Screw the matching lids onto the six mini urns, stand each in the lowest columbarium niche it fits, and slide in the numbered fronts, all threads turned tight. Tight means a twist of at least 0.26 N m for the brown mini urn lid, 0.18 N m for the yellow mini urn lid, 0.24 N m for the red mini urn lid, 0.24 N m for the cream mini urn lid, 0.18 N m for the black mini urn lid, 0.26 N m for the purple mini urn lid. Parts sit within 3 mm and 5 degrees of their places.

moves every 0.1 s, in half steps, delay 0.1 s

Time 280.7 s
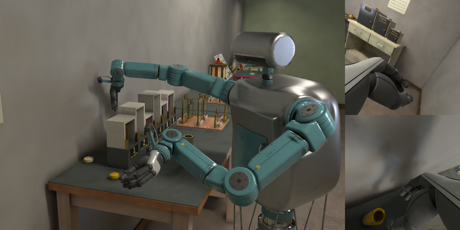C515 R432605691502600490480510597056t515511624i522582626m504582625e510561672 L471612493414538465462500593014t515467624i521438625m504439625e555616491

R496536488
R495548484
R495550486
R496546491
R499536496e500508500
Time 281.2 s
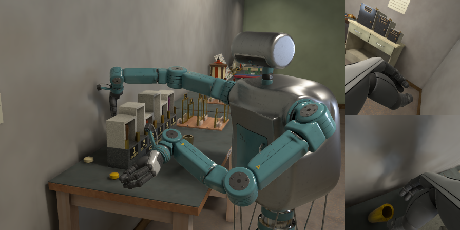C515 R431616688502600491479510597056t515511624i522582626m504582625e509565672 L471612493414538465462500593014t515467624i521438625m504439625e555616491

R500526497e500502500
R500512500
R500504500
hold
hold
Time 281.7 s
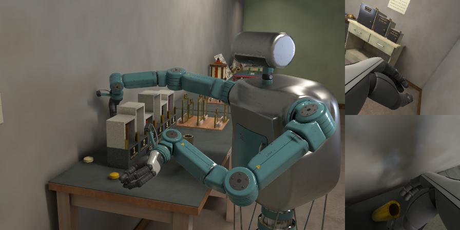C515 R431620688502600491479510597056t515511624i522582626m504582625e509565672 L471612493414538465462500593014t515467624i521438625m504439625e555616491

R500500500
R500502500
R500510500
R500518500
R500530500
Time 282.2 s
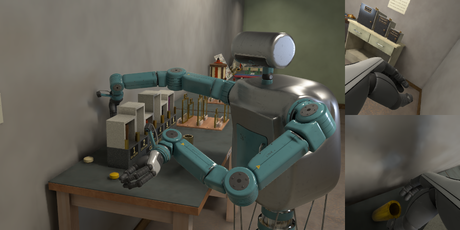C515 R431622688502600491479510597056t515511624i522582626m504582625e509566672 L471612493414538465462500593014t515467624i521438625m504439625e555616491

R500538500
R500536500
R500526500
hold
R500504500
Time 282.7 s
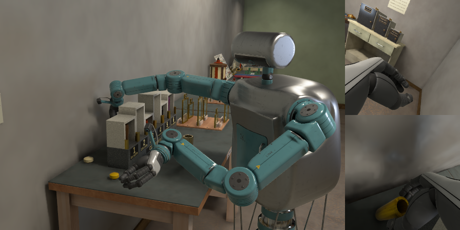C515 R431630688502600491479510597056t515511624i522582626m504582625e508569672 L471612493414538465462500593014t515467624i521438625m504439625e555616491

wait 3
Rt500505500i500495500m500495500
R500500500500498500500
Rt500505500i500495500m500495500
Rt500504500i500494500m500495500
Rt500504500i500494500m500495500
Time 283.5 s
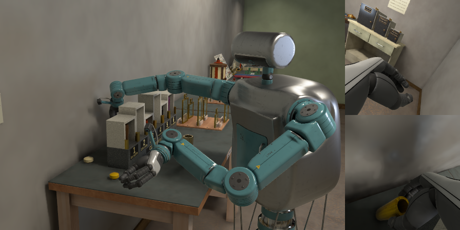C515 R431630688502600491479510597047t515516624i522578626m504577625e509569672 L471612493414538465462500593014t515467624i521438625m504439625e555616491

Rt500504500i500494500m500495500
Rt500504500i500494500m500495500
Rt500499500i500497500m500495500
Ri499500500m500498500
R500496500t501508499i499495499m500499499
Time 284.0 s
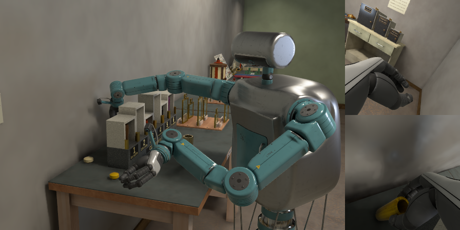C515 R431630688502600491479510597037t515518625i522570626m504570626e509569672 L471612493414538465462500593014t515467624i521438625m504439625e555616491

R500486500t501518497i499490498m500497499
R500470500t502519496i500488497m500496498
R501446502500502500500t501518496i500487497m500493498
R500424503t501518496i500486496m500492498
R502416506t501520496i499485496
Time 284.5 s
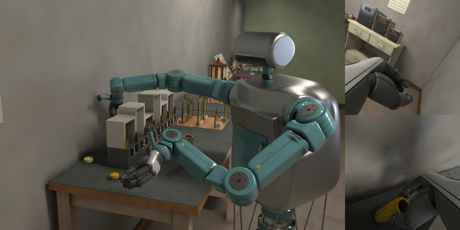C515 R431621688502600490479510597033t515521624i521569626m504570625e509565672 L471612493414538465462500593014t515467624i521438625m504439625e555616491

R502414506i499486496e502464496
R503414508t502520495
R503414508
R503416508
R502416506
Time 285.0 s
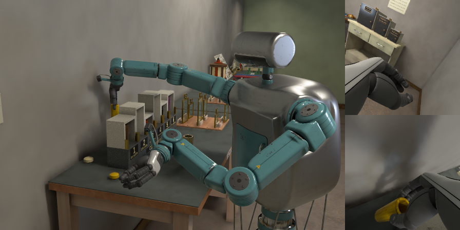C515 R432601690502600490480510597033t515521624i521568625m504570625e509558671 L471612493414538465462500593014t515467624i521438625m504439625e555616491

R503414490500496500500
R504416472500492500500
R506422445500488500500
R507430424500486500500e503460485
R510436411500482500500
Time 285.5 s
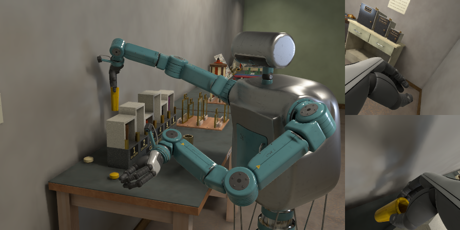C515 R433577682502599490473510596033t515521624i521568625m504570626e509548665 L471612493414538465462500592014t515467624i521438625m504439625e555616491

R515440408500482500500
R520448404499480498500
R526456402499480498500
R535468400500478500500
R539478400500478500500e513478500
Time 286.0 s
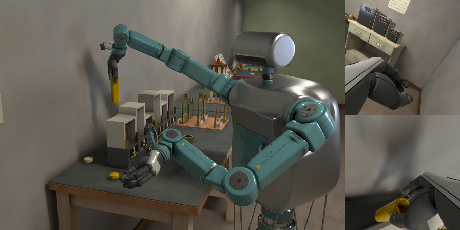C515 R439563657504600491457510590033t515521624i521568625m504570626e511542664 L471612493414538465462500592014t515467624i521438625m504439625e555616491

R543490402499478498500e513472497
R546500399499478498500e512476496
R549516402499480498500e509484498
R548530408499480498500e503492498
R549542412499480498500
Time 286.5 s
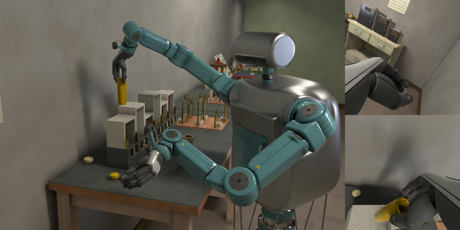C515 R451563632505600493440509579033t515521624i521568625m504570626e513537663 L471612493414538465462500592014t515467624i521438625m504439625e555616491

R549550412499482498500
R547556416499484498500
R545562420499484498500e491498484
R544568426499484498500e495490484
R542572430497486500500e489494476
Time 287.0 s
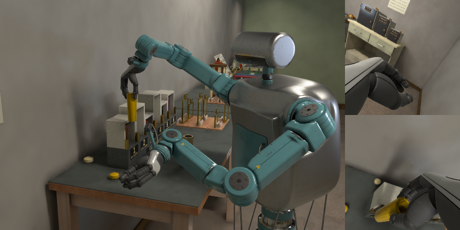C515 R464578610507600494428509569033t515521624i521568625m504570626e511537660 L471612493414538465462500592014t515467624i521438625m504439625e555616491

R539578432497486500500e481506472
R537582434499488498500e474512467
R535584438499488498500e471516459
R535584440500488500500e471516452
R533586442500490500500e471516449
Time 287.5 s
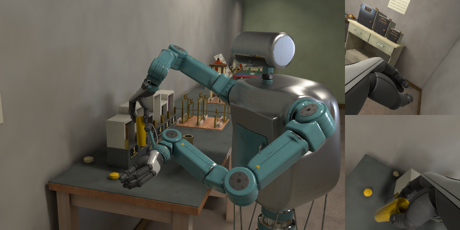C515 R475599593508600494420510560033t515521624i521568625m504570626e505540650 L471612493414538465462500592014t515467624i521438625m504439625e555616491

R532586443499490498500e469528446
R528586451499490498500e468542452
R522582460498492501500e473540458
R513564477498496501500
R506542491
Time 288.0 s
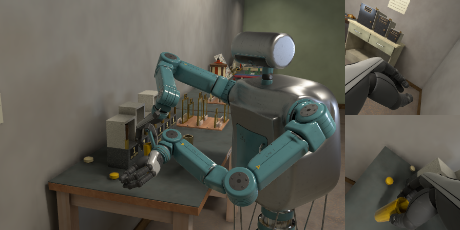C515 R482621580508600495416510553033t515521624i521568625m504570626e498548637 L471612493414538465462500592014t515467624i521438625m504439625e555616491

R500522500
hold
hold
hold
hold
R502508496504500502500
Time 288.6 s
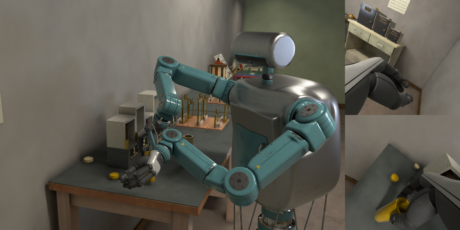C515 R482625580508600495416510553033t515521624i521568625m504570626e497550637 L471612493414538465462500593014t515467624i521438625m504439625e555616491

R504518492508500504500
R504520492
R502518496504500502500
hold
hold
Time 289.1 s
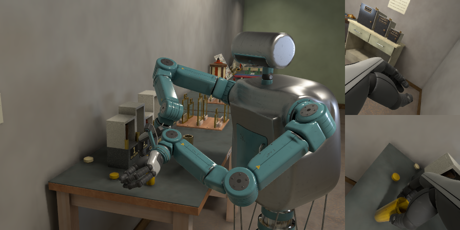C515 R483630579506600499416506553033t515521624i521568625m504570626e496552632 L471612493414538465462500592014t515467624i521438625m504439625e555616491

hold
R500500500t501515497i499490498m500494498 Lt500503500i500498500m500497500
Rt500505499i500497499m500498499 L500500500500498500500t500509500i500492500m500492500e502506509
R500500500500498500500t500499500i500501500m500501500 Lt500514500i500487500m500487500e503506510
R500498500t500499500i500501500m500501500 L500500503500500500500t500517500i500483500m500484500
R502484499500500500500t500499500i500502500m500502500 L503502510500506500500t500516500i500484500m500484500
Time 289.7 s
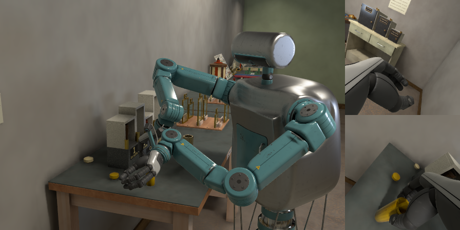C515 R483630579506600499415506553036t515519624i521570626m504571626e496551632 L471612493415538464461500592034t515478625i521428625m504428625e555617492

R500468500500502500500t500498500i500502500m500503500 L509506521500514500500e514518499
R495452504499504498500t500495500i500507500m500506500 L514510537500524500500
R490446510498508497500t500491500i500511500m500509500 L519512554500532500500
R474460522494516495500t501494500 L520516565500536500500
R462482532492524493500 L521516570500538500500
